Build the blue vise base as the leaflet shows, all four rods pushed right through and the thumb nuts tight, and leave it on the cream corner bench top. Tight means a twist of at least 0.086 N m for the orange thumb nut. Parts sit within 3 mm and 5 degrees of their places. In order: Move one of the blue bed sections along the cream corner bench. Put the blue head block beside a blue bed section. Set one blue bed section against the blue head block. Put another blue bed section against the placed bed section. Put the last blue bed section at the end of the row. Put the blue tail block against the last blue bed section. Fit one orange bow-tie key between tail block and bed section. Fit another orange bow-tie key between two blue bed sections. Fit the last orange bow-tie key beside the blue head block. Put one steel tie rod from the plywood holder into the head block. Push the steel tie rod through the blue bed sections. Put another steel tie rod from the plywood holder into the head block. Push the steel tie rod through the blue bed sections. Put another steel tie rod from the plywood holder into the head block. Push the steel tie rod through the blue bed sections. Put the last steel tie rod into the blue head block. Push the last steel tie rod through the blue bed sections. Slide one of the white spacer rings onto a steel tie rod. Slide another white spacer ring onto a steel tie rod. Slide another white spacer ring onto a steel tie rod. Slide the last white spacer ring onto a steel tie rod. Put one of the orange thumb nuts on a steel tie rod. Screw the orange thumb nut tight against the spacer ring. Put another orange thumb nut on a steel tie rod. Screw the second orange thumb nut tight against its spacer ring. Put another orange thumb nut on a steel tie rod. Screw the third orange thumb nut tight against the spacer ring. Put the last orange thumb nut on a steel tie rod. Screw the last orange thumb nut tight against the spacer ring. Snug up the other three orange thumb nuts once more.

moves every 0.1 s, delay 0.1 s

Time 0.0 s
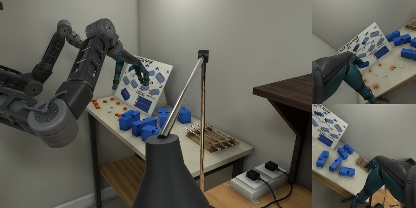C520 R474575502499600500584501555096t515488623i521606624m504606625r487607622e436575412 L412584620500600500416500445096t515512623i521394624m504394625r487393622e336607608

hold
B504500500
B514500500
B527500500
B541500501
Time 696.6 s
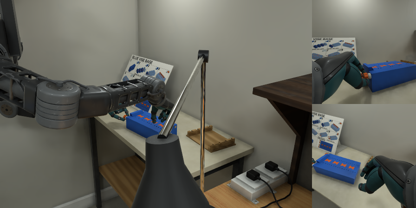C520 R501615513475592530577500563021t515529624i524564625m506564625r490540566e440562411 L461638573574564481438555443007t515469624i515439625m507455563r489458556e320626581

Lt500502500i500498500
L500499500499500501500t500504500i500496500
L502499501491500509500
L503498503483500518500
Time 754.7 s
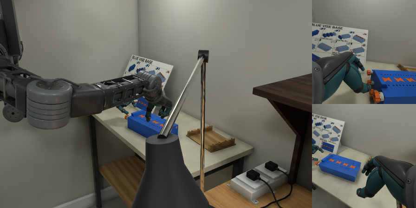C520 R498610509475592530577500563050t515514624i524579625m506579625r490540566e437559406 L467631587568568473443526422031t515485624i515421626m506457574r490460566e332627573

L504492508482499522500e537490545
L505493510481499522500e540488531
L505493510481499522500e541485524
L505493509482499522500e540482524
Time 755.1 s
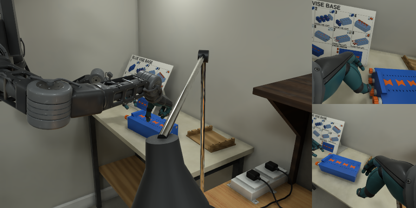C520 R498610509475592530577500563050t515514624i524579625m506579625r490540566e437560406 L468629589546576455444486419032t515486624i515421626m506457574r490460566e347624591

L504493509483499521500e538482518
L503495507488499514500
hold
L499501499
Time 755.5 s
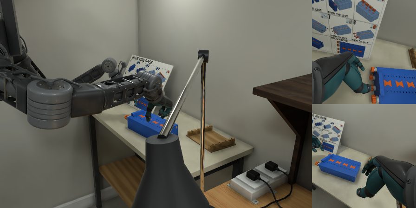C520 R499610509475592530577500563050t515514624i524579625m506579625r490540566e437559406 L470626592525573437454452426032t515486624i515421626m506457574r490460566e362617598

hold
hold
hold
hold
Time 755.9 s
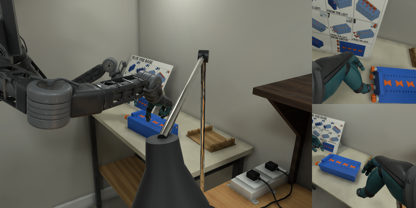C520 R498610509475592530577500563050t515514624i524579625m506579625r490540566e437559406 L469626592525573437454452426032t515486624i515421626m506457574r490460566e362617598

R500500500 L496483497t500504500i500495500
L492466495t500505500
L491458494i500496500
L491462494
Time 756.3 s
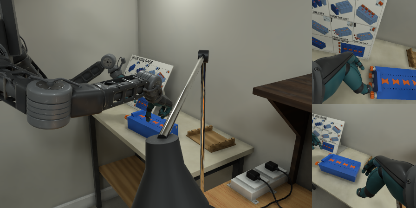C520 R498610509475592530577500563050t515514624i524579625m506579625r490540566e437559406 L468619591526573437454452425037t515489624i515417626m506457574r490460566e364616598

L494476496
hold
hold
L500500500
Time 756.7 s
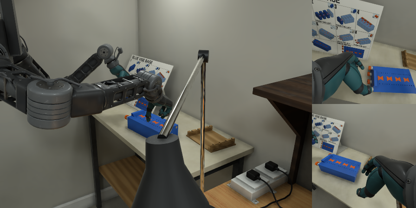C520 R498610509475592530577500563050t515514624i524579625m506579625r490540566e437559406 L465609589525573437454452425039t515490624i515416626m506457574r490460566e367615599

hold
hold
hold
hold
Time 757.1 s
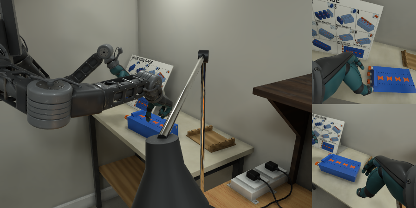C520 R498610509475592530577500563050t515514624i524579625m506579625r490540566e437559406 L465609589525573437454452426039t515490624i515416626m506457574r490460566e367615599

hold
hold
hold
hold
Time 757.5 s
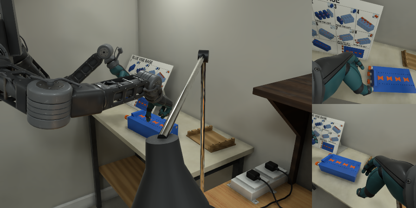C520 R498610509475592530577500563050t515514624i524579625m506579625r490540566e437559406 L465609589525573437454452426039t515490624i515416626m506457574r490460566e367615599

done
